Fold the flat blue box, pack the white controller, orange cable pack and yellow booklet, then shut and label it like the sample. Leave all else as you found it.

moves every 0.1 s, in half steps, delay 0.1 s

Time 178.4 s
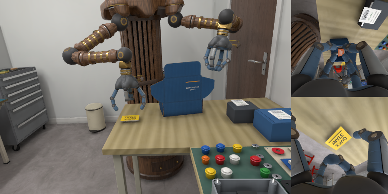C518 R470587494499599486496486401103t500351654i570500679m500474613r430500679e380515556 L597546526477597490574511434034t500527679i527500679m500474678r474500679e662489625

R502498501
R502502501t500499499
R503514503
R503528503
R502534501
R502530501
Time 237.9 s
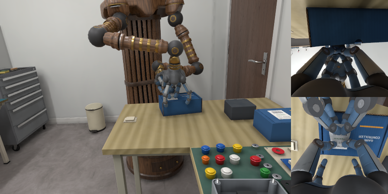C518 R534582509497598521581515443090t500475679i525500678m500585679r416500679e437490517 L532578526521544413567559546000t500509678i509499679m499490677r490500678e601567645

Ri501502502 Lt500497497i484500489m500511492r514500490
Lt500506501i507500501m500493501r493500501
Lt500505501r493500501
Li507498501m500493501r493500501
Li507497500m500493500r493500500
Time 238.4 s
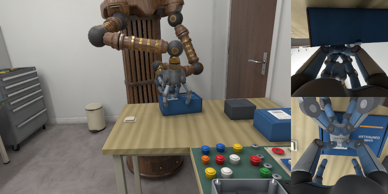C518 R534582509497598522581515443090t500475679i524500679m500585679r416500679e437490517 L532578526521544413567559546008t500512677i512501678m499484677r485500678e601567645

Lt500503502i508495501m500493500r493500500
Lt500506503i509495503m500493500r493500501
Lt500508504i509494505m500495499
Lt500510504i504494503
Lt500510504i498496501
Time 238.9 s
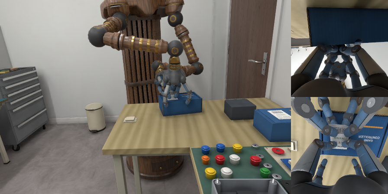C518 R534582509497598522581515443089t500476679i524500679m500585679r416500679e437490517 L532578527521544413567559546020t500515679i520496680m499476676r476500679e601567645

Li493502499
Lt500504502i492507499
Lt500499500i489510496
Lt500494498i486511493
L506498508t500489495i489511494
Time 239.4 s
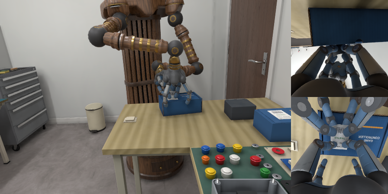C518 R534582509497598522581515443089t500476679i523501679m500585679r416500679e437490517 L531578527521544413567559546026t500520681i517497682m499474676r475500679e601567645

L504498517t500485493i491511495
L503496521498498499500t500483491i494511496
R499512502t500499500i502498500 L500494524t500498499i498501498m500500501
Ri504499500 L499496526t500503501i500499499m500501502
Rt500498500i505499501 L498498527t500504502i501498500
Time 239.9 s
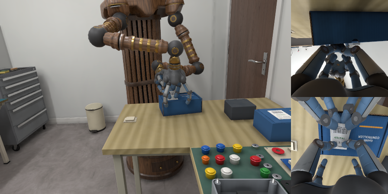C518 R534582509497598522581515443089t500476678i524500678m500585679r416500679e437490517 L532577531522543413567559546017t500510677i514502679m499474676r475500679e603567646

Rt500498501i506499502 L495498533t500503502m501501502
Rt500497503i506499504 L498498536t500502501
Ri503499503 L500498524
Rt500497504i501500503
L499500502
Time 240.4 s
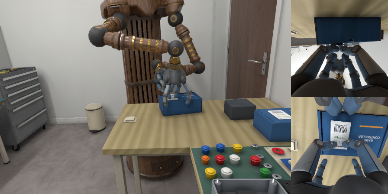C518 R534582509496598521581516443089t500476679i525499679m500585679r416500679e438490516 L531577539522543412567559546020t500514679i514500679m500475679r475500679e606566648

hold
hold
hold
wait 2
L499500502
hold
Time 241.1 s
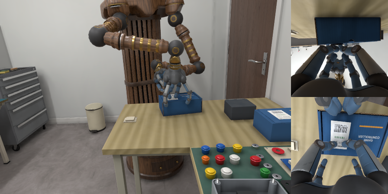C518 R534581508496598522581516443089t500476680i524500680m500585679r416500679e438490516 L531577538522543413566559546019t500514679i514500679m500475679r475500679e605566648

hold
hold
L512504516505502504500
R497512503496500499500 L522512533509506505500
R499512504490502499500 L530516542512508505500
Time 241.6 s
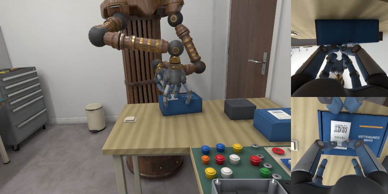C518 R534581508496598522581516443089t500476680i524500680m500585679r416500679e438490516 L532578541520546413566559547020t500514679i514500679m500475679r475500679e607565648

R498510506483502498500 L531520543512506505500
R495508506476504497500e482486500 L522532530510504504500
R495506506470506495500e479484500 L511546512
R495506506470506495500e483488501 L504550501503502500500
R495506506471506496500 L502546494
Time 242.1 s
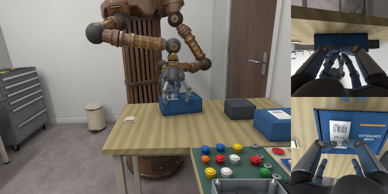C518 R534581509499600502579502438089t500476681i525498680m500585679r416500679e434486516 L537588548515552416567557548019t500514679i514500679m500475679r475500679e620560652

R496506507477504496500 L501534487
R498506511484502497500t500498497i499503498 L500518484
R497508521t500495497i501504498 L501506490
R496508531t500493498i502504498
R497504537i505501500
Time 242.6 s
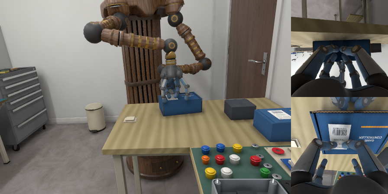C518 R533581512501599488577492437089t500476676i523503677m500585679r416500679e432485516 L538594545515553416567557548019t500514679i514500679m500475679r475500679e620560652

R497502540t500493504i507497503e503502500
R496504539t500498505i505494503
R497504537
R497506537
R497506534t500499502i496501501
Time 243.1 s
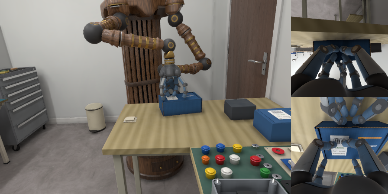C518 R533581521501599488577491437089t500476678i527499678m500585679r416500679e432486517 L538594545514553416567557548019t500514679i514500679m500475679r475500679e620560652

R497506524i493503500
Rt500495503i493503500
Rt500492503i497501501
Rt500489504i502500501
R499502502t500486504i508498501 L499498504t500506500i506500500m500504500r504500500
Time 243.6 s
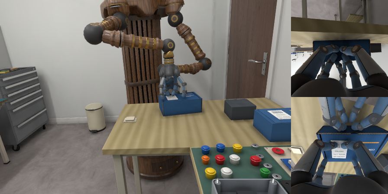C518 R532581524501599488577492437087t500478678i519502679m500585679r416500679e432487517 L538594545515553416567557548019t500514679i514500679m500475679r475500679e620560652

R500490494 L500484516t500512500i511500500m500499500r499500500
R500478482t500499500i504499500 L505466528502500501500t500516500i516500500m500493500r493500500
R501480459t500508498e501480496 L529456528506500502500t500517500i518500500m500486500r486500500e531484514
R505488443t500507498i499500500e504482495 L555452519513502503500t500517500i519500500m500483500r483500500e551472518
R506494439 L579450513519504503500t500517500i519500500m500482500r482500500
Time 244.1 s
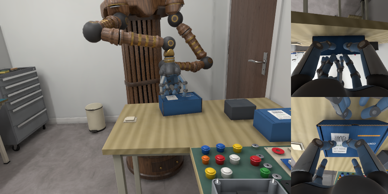C518 R533578518501599488577492437090t500475679i526500679m500585679r416500679e431484516 L542587550513556418566556549047t500534679i532500679m500467679r467500679e623558654

R506500444 L591446511520504504500t500517500i519500500m500482500r481500500
R503506463 L594444511522504506500t500517500i518500500m500481500r481500500
R502512486 L591446511522504506500i513500500
R500516497 L576454510517504505500
R499518502 L554464508513502503500
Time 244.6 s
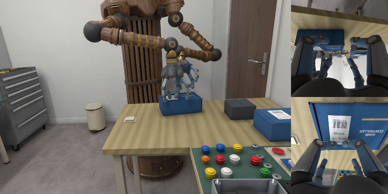C518 R534580507501599489577492437090t500475679i525500679m500585679r416500679e432484516 L566573554507571430566549557098t500559679i558500679m500442679r442500679e643544660

L529480504507500501500
L508494499
Rt500497502i501499501
Rt500496502i502498501
Rt500495503 L499500502
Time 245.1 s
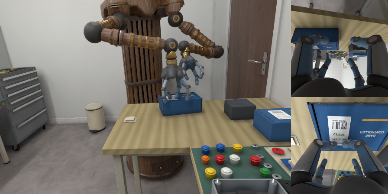C518 R534580507501599489577492437089t500476678i524500679m500585679r416500679e432485516 L571570554506574433566548559100t500560679i560500679m500440679r440500679e648538662

Rt500494503i503498502
R497506500t500496502i502498501 L503500500
R497490500t500499501i501500500e501490498 L521500492498500499500
R494472500t500500499i500501500e497478497 L543502482
R483456504t500495499i506501500m500503500r497500500 L568504474496500499500
R468450509t500487500i513501500m500504500r496500500 L586504469494500500500
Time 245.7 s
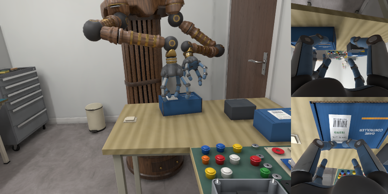C518 R533577507501599488577492437090t500475678i525500679m500585679r415500679e432482516 L578571551506574433566548558100t500560679i560500679m500440679r440500679e650536665

R444450512t500482500i518500500m500502500r498500500 L593504464492500501500
R424452514t500482500i519500500m500499500r501500500e429468518 L592504461493500499500
R417454515t500488500m500497500r503500500e425462522 L591508457493502499500
R416454514m500496500r505500500 L586512450493502499500
R419456514i503500500m500495500r505500500 L571520437494504500500
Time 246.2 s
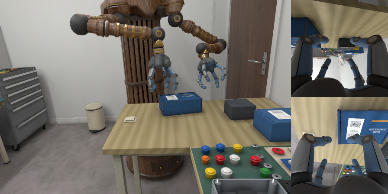C518 R516563510502599488577491437114t500451679i548500679m500586679r415500679e415473520 L603573540506569428566551555100t500560679i560500679m500440679r440500679e658526675

R422458514m500495500r505500500 L552528426494508500500
R434464512m500495500r505500500 L537536415494510500500
R452474509m500495500r505500500e463476521 L525540410496512499500
R476488506m500495500r505500500 L522540411496512499500
R493496502m500496500r504500500 L521538412494510500500
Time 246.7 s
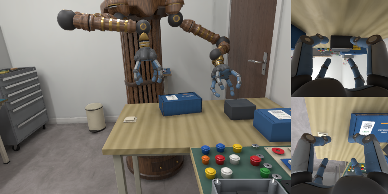C518 R498554512502599488577491437108t500451679i549500679m500578679r422500679e396466529 L616582517500566425571553547100t500560679i560500679m500440679r440500679e661521665

Rm500496500r504500500 L514530420496508499500
Rm500496500r505500500 L507520432497506500500
Rm500495500r505500500 L499510446
Rm500495500r505500500 L494504455498500499500e488492447
Rm500495500r505500500 L492500464e488494453
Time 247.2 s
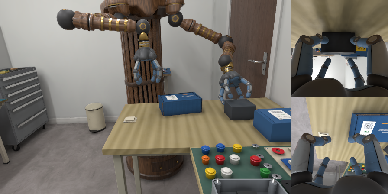C518 R498554512501599488577492437102t500451679i550500679m500572679r429500679e395465529 L619588497495564424573554541100t500560679i560500679m500440679r440500679e659518648

Rm500495500r505500500 L495500469
Rm500495500r505500500 L498502463i499497501
Rm500495500r505500500 L497502458i499496501m500501500r501500500
Rm500495500r505500500 L497504452t500494499i494495501m500506499r506500499
Rm500495500r505500500 L495504451t500490499i487494500m500512498r512500498
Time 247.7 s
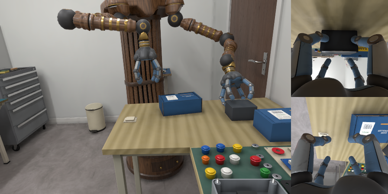C518 R499554513501599488577491437094t500451679i550500679m500565679r436500679e396465529 L619588492494567426573554543103t500563679i563506677m500441679r441500679e658514639

Rm500495500r504500500 L495504461t500485497i481494498m500517496r517500496
Rm500495500r504500500 Li481494498m500512497r512500497
Rm500495500r505500500 Lt500490498i485495499m500502499r501500499
Rm500495500r505500500 Lt500494500i489496500m500494502r494500502
Rm500496500r505500500 Lt500497500i492497500m500491502r491500502
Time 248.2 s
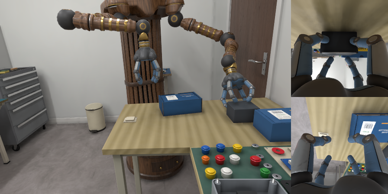C518 R498554512501599488577492437087t500451679i550500679m500557679r443500679e395465529 L618588487495567426573553543083t500558678i560503677m500455676r455500676e657513634

Rm500496500r505500500 Lt500498500i495497501m500492502r492500502
Rm500495500r505500500 L496496502t500499500i496497501m500493501r493500501
L499494520492498501500i497497501m500495501r495500501
Rm500497500 L498484538492498501500t500501500i498497500m500496501
L498470551t500502500i502499500m500495501r496500501
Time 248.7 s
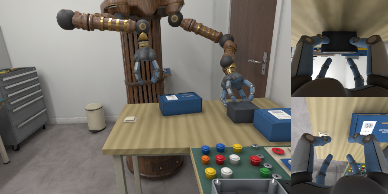C518 R498554512501599488577492436081t500451679i550500679m500551679r450500679e395465529 L618588489495564423573554541093t500557679i557501679m500444678r444500678e656516637

L502454555500500500500t500502500
L502440555506500500500r497500500
L502430552507500498500
L501428551508500499500e535434520
L502438547508500499500e531436516
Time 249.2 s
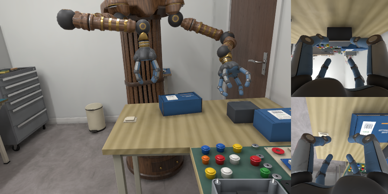C518 R498554512501599488577492437080t500451679i550500679m500550679r450500679e395465529 L619572503497565424573553543099t500559679i559500679m500440679r440500679e663511650

L500452537e521450510
L500472524504502501500e512470505
L499488510e505484497
hold
hold
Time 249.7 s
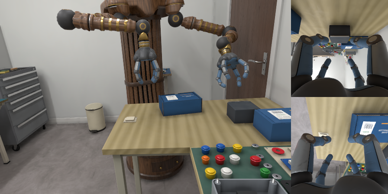C518 R498554512501599488577492437080t500451679i550500679m500550679r450500679e395465529 L619564510496568427573552544099t500559679i559500679m500440679r440500679e668501654

hold
hold
hold
hold
hold
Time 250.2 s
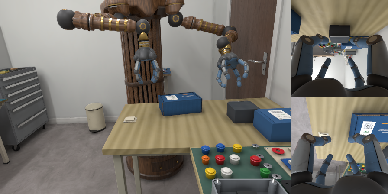C518 R498554512501599488577492437080t500451679i550500679m500550679r450500679e395465529 L619564510496568427573551544099t500559679i559500679m500440679r440500679e668501654

hold
hold
hold
hold
hold
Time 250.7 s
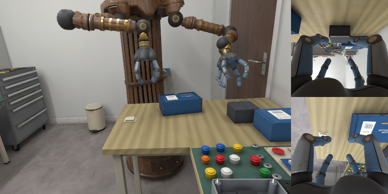C518 R498554512501599488577492437080t500451679i550500679m500550679r450500679e395465529 L619564510496568427573551544099t500559679i559500679m500440679r440500679e668501654

done
